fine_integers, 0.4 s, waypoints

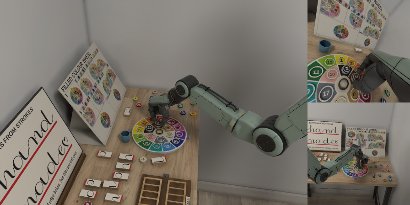R 600 -360 36, 0 0 -100, 80 -60 0, 13, tips 19 34 148, 21 77 149, 8 54 76, -13 52 67. Base. Camera 475 568 815, 13 -80 -59, -99 -17 2
59970,-36038,3648,28049,14092,-8,1268,1868,3352,14761,2084,7673,14890,824,5387,7614,-1342,5192,6745,0,0,0

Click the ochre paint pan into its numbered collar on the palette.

56577,-40646,7931,28357,13429,60,2152,1923,2784,14874,1963,8362,15020,825,5399,8570,-1337,4857,7753,13,0,-5
